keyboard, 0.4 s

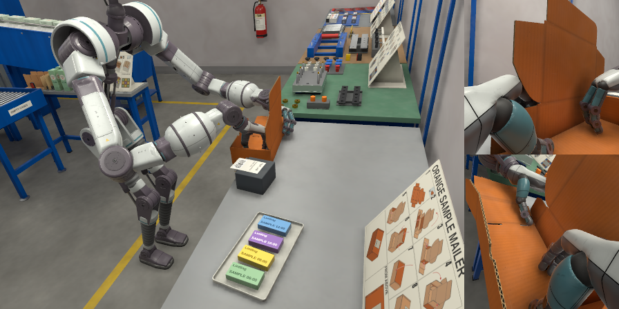R 28 742 1259, 0 100 0, 90 0 43, 57, tips 21 19 153, 30 96 154, 6 96 154. L 148 731 1395, -13 63 -77, -69 50 53, 37, tips 24 -29 153, 29 -86 155, 6 -87 154. Base. Camera 1565, -5 51 86, 99 10 0

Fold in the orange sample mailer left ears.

R> x1 L> d32 r20 w79 z24 thumb 0 7 0 index 0 -9 0 middle 0 -9 0
